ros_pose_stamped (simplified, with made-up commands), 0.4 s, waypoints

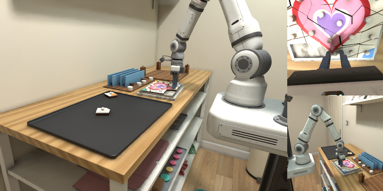R 412 -178 923, 0 0 -100, 15 -99 0, 26. Base. Camera 107 847 1200, 42 -85 -31, -89 -45 4
pose: {position: {x: 0.4121, y: -0.1780, z: 0.9231}, orientation: {x: -0.997, y: -0.076, z: 0.001, w: 0.002}}
gripper: {position: 0.0261}
base: {forward: 0.0000, left: 0.0000, turn_left: 0.000}

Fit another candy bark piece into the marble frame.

pose: {position: {x: 0.4151, y: -0.1678, z: 0.9476}, orientation: {x: -0.997, y: -0.072, z: 0.001, w: 0.001}}
base: {forward: -0.0001, left: 0.0000, turn_left: 0.000}
